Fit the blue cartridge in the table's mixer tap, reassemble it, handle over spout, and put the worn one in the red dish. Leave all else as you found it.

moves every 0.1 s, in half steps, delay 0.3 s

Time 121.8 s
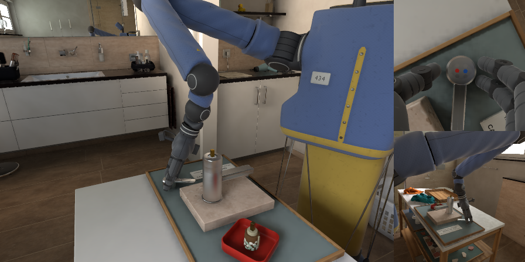C521 R474612431463593504510500600050t500463676i515535678m485535678e458464496

Rt500504500i500495500m500495500
Rt500501500i500499500m500495500
Rt500505499i500495499m500496499
Rt500518494i500486495m500488496
Rt500530488i500477491m500479492
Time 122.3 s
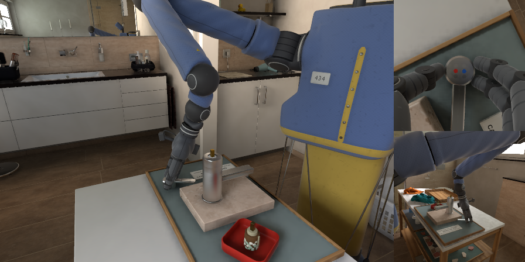C521 R474612431463593504510500600039t500467676i515529678m485528678e458464496

R502494501t500533486i500475491m500476491
R503472500i500475491m500476491
R503444500
R504416498499494502500e516450543
R508400496500488500500e522442552
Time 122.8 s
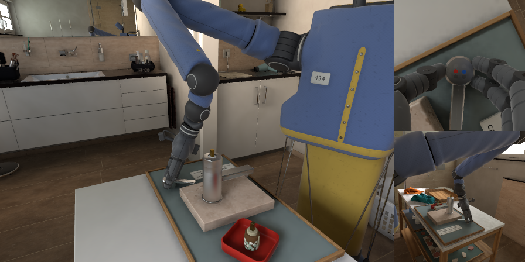C521 R474611431463593504510500600034t500470675i515527677m485527677e458463497

R514394490500484500500e525440552
R522396486500480500500e527442548
R532400476500476500500
R542406468500474500500
R555416461502474501500
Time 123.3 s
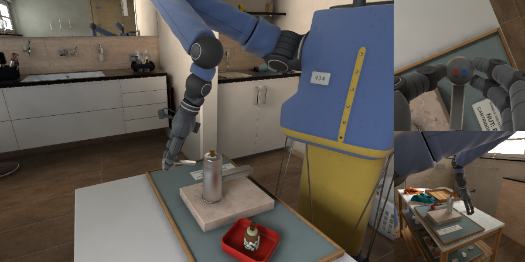C521 R476588430463593500501501600034t500470675i515527677m485526677e465447509

R564428452502474501500e530454482
R574444444501474498500e530458468
R579460441501474498500e528466454
R582474440500476500500e526474440
R578486442498480499500e525482434
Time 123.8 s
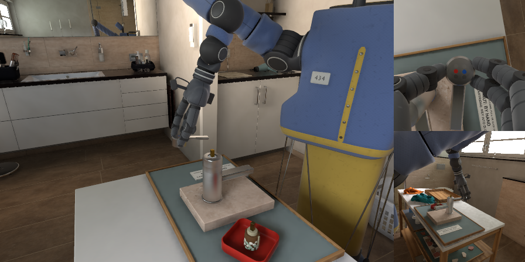C521 R489566419463593491477500597034t500470675i515527677m485526677e474433506

R567494450498486499500e519488442
R551496463498492499500e514494453
R528498481e503502478
R512496494500498497500e497504500
Re493508507
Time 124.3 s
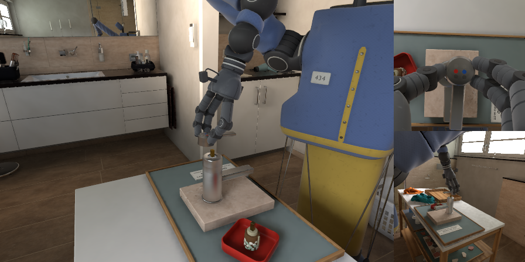C521 R508562405465593485460500592034t500470675i515527677m485526677e481427489

hold
R503498500
hold
R502500501
R500506503500502500500
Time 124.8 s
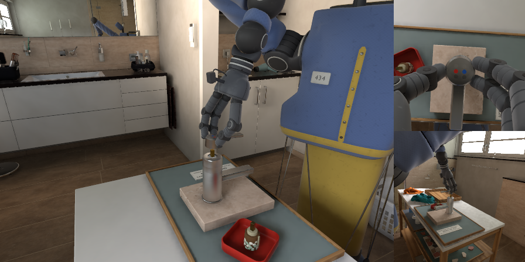C521 R510562403466593485459500591034t500470675i515527677m485526677e481427488

R500512503
R502518501
R503522500
R503524500
R504522501
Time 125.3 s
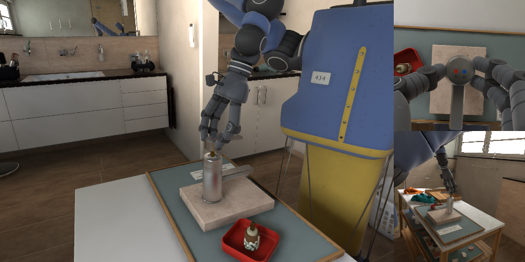C521 R510565404467593485460500592034t500470675i515527677m485526677e480428487

R504524501
R503522500
R503524500
R503528500500500500500
hold
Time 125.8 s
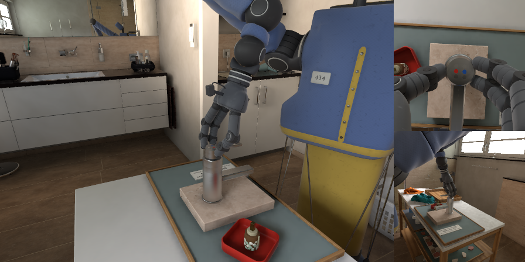C521 R510570404466593485460500592034t500471675i515528677m485527677e478432484

hold
hold
R503510500e497506500
R503496500
R503492500
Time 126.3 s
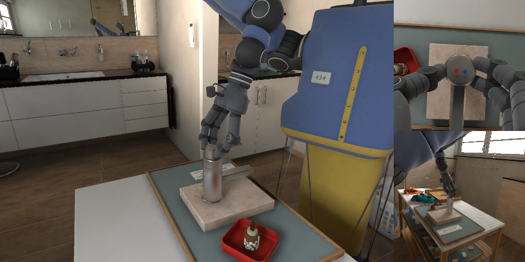C521 R510571404465593485460500592034t500471675i515528677m485526676e478432482

R503492500
R503492500
hold
hold
R503494500t500516495i500486496m500487497
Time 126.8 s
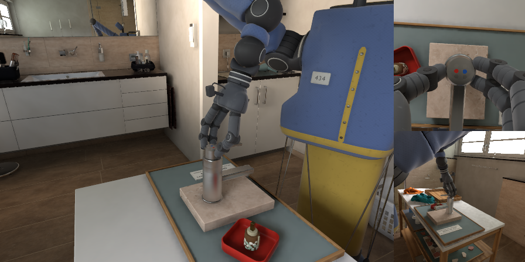C521 R510570404466593485460500591034t500471675i515528677m485527676e479431483

R503496500t500501500i500499500m500499500
Rt500499500i500501500m500501500
R501498498t500498500i500503500m500503500
Rt500497500i500503500m500503500
R503496500t500492500i500509500m500509500
R504476501t500482500i500517500m500520500
R506450499500502503500t500476501i500523500m500525501
R511428495497508508500t500478501i500522500m500523501e538452512
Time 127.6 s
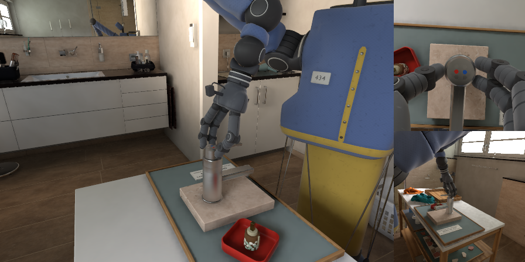C521 R509570403466593485460500592045t500465676i515533678m485532677e479431484

R520418489495514514500
R530420482493520520500m500506500
R533432477494524523500
R539438473495524524500
R541440473495524524500e613438421
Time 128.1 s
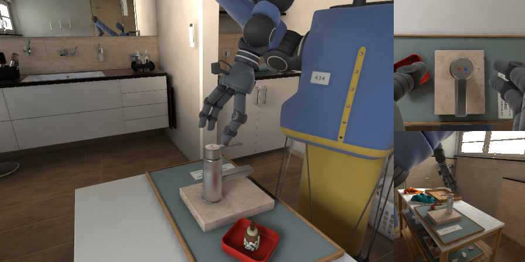C521 R513553402457589485468501595099t500439677i515560678m485560678e491418483

R540448475496518519500e617438438
R534458480500512514500e607444463
R520476489500506507500e563468483
Re521490495
hold
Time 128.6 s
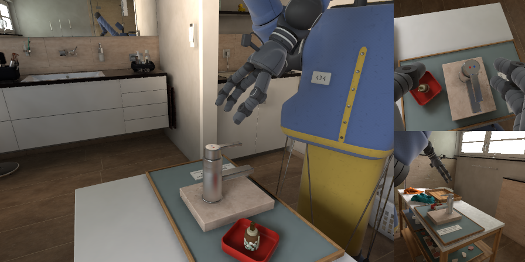C521 R522539395440579491486500599099t500438677i515560678m485560678e520401466

hold
hold
R506496499
hold
hold
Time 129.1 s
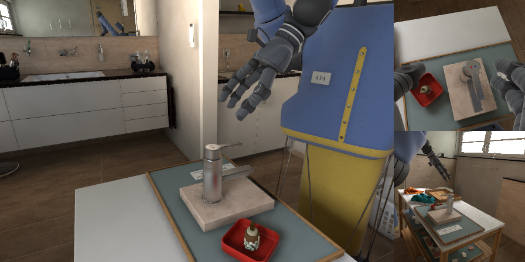C521 R522538395439579492487500599100t500438677i515560678m485560678e523400466

hold
hold
hold
hold
hold
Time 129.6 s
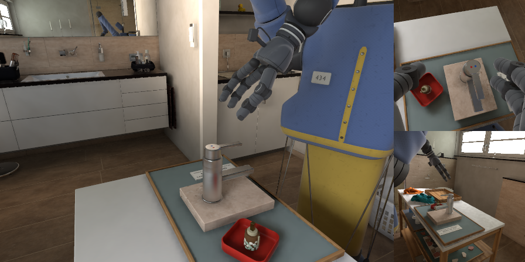C521 R522538395439579492487500599100t500438677i515560678m485560678e523400466

hold
hold
hold
hold
hold
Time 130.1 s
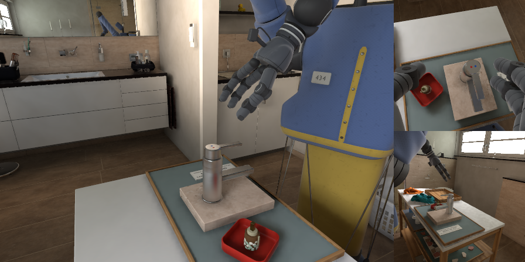C521 R522538395439579492487500599100t500438677i515560678m485560678e523400466

done
